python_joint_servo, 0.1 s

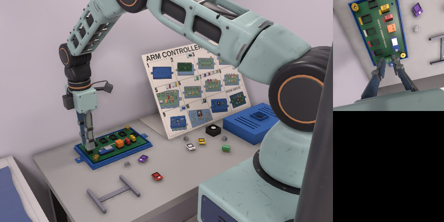R joints -16 64 -8 66 9 51 98, 644 133 56, 0 0 -100, -100 1 0, 23. Torso joints 408. Base. Camera -210 448 598, 72 -52 -45, -59 -81 -1
arm.servo_j([-0.286, 1.113, -0.134, 1.155, 0.153, 0.886, 1.706])
arm.gripper.move(0.023)
torso.move(0.408)
base.move(0.000, 0.000, 0.000)

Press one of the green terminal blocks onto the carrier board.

arm.servo_j([-0.285, 1.118, -0.133, 1.155, 0.153, 0.880, 1.704])
arm.gripper.move(0.000)
